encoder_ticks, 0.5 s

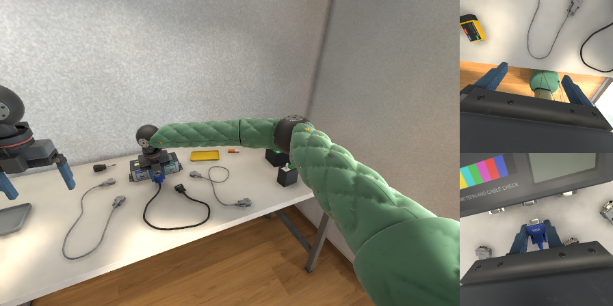R joints 88 18 -96 80 -98 78 -123, 899 50 35, 14 1 -99, 11 -99 0, 33. L joints 98 61 -85 120 98 -98 59, 659 295 233, 0 0 -100, 0 -100 0, 110. Torso joints 635. Camera 151 -24 568, 82 -27 -51, -31 -95 1
3050,2256,952,2963,929,2936,651,33,3158,2741,1075,3408,3166,936,2722,110,635

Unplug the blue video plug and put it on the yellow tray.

3063,2266,959,2963,937,2957,705,23,3158,2741,1075,3409,3166,936,2722,110,635
